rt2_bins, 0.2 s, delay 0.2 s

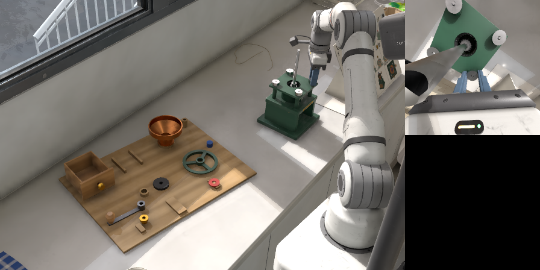R 515 -486 181, 0 1 -100, 67 -75 0, 25. Base. Camera -281 953 1233, 52 -57 -64, -73 -69 2

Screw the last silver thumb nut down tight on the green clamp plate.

0 128 128 128 128 129 42 255 128 128 128
